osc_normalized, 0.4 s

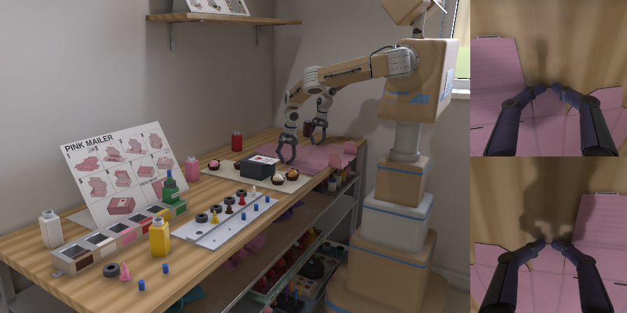R 496 -173 17, 14 5 -99, -99 -3 -14, 8, tips 0 -13 146, 0 12 146. L 486 201 16, 14 -4 -99, 99 3 14, 8, tips 0 13 146, 0 -11 146. Base. Camera -286 1677 578, 56 -77 -31, -81 -58 -1

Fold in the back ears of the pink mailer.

[0.061, 0.007, 0.001, 0.007, 0.000, -0.004, 0.86, 0.000, 0.000, 0.000, 0.000, 0.000, 0.000, 0.072, -0.004, 0.003, 0.004, -0.003, -0.012, 0.85, 0.000, 0.000, 0.000, 0.000, 0.000, 0.000, 0.000, 0.000, 0.000]
